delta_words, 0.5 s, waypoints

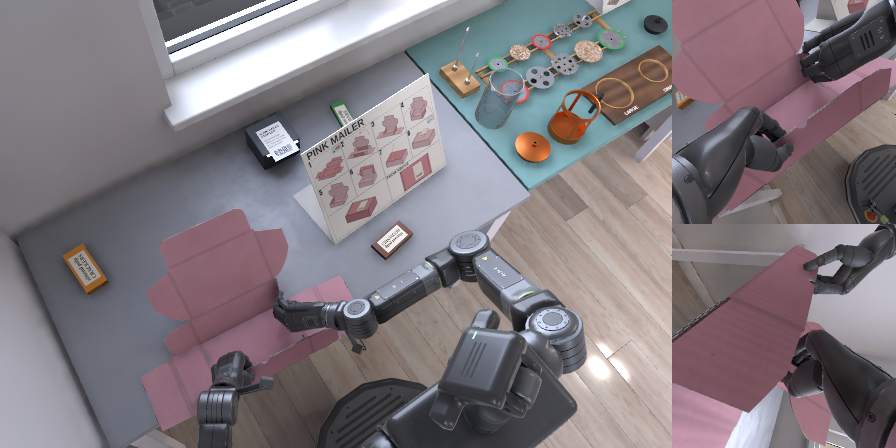R -54 1380 459, -42 60 68, -86 -3 -51, 0, tips 10 47 119, 21 58 125, 3 59 125, -12 60 121, -33 56 109. L -138 1374 285, 29 96 1, 30 -8 -95, 0, tips 20 -46 121, 19 -57 125, 4 -54 123, -11 -51 121, -28 -54 109. Base. Camera 1428, 4 89 45, 100 -5 0

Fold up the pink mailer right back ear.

R right 7 down 15 near 6 tipnear 4 tipright 3t508522488i499481492m501490495r500497499l505499500 L right 2 down 4 near 3 tipaway 2 tipleft 1t497478488i501521490m500507496r500505498l500500500 B500500500
